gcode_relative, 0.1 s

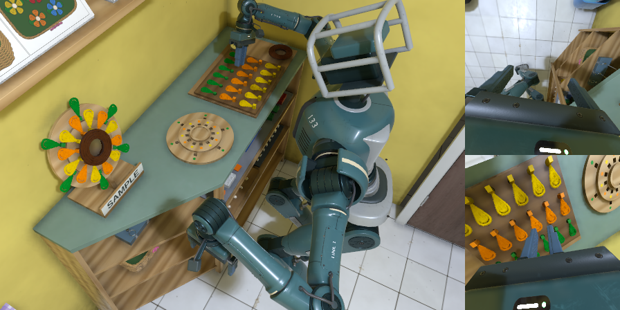R 416 -361 915, 2 36 -93, 41 85 34, 20. L 309 445 934, 0 -1 -100, 91 -40 0, 110. Base. Camera 192 827 1840, 12 -61 -78, -97 -23 3

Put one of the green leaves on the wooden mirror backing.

T1 G91 G1 X9.8 Y12.7 Z-5.2 A-1.8 B0.3 C1.3 S19.8
